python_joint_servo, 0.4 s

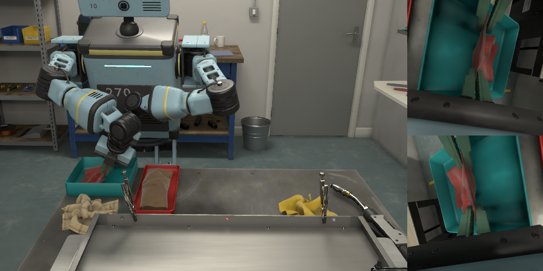R joints 112 -5 -110 63 -72 104 -111, 457 -25 69, -33 -43 -84, -3 90 -44, 7. L joints 104 22 -104 131 -139 69 -54, 363 -29 69, 38 -40 -83, 2 -90 44, 4. Torso joints 447. Base. Camera 1644 324 659, -93 -3 -36, -3 100 1
right.servo_j([1.959, -0.093, -1.928, 1.093, -1.262, 1.813, -1.942])
right.gripper.move(0.007)
left.servo_j([1.823, 0.379, -1.820, 2.287, -2.429, 1.212, -0.942])
left.gripper.move(0.004)
torso.move(0.447)
base.move(0.000, 0.000, 0.000)

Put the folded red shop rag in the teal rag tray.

right.servo_j([1.896, -0.220, -1.957, 0.919, -1.290, 1.829, -1.978])
right.gripper.move(0.005)
left.servo_j([1.765, 0.493, -1.873, 2.323, -2.549, 1.137, -0.959])
left.gripper.move(0.000)
